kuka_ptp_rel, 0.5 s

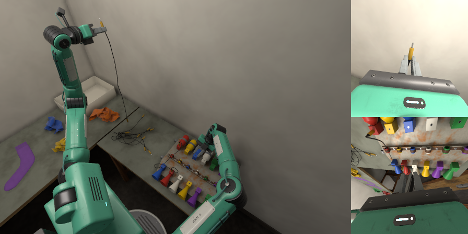R joints 105 11 -120 60 -34 89 25, 638 -32 197, -48 21 -85, 14 -94 -31, 22. L joints 113 57 -32 87 54 -96 -140, 529 536 804, 98 14 -16, 20 -89 42, 10. Torso joints 628. Base. Camera 154 -285 1145, 48 44 -76, 69 -73 1

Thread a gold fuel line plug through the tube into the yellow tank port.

L: GRIP(0.0)
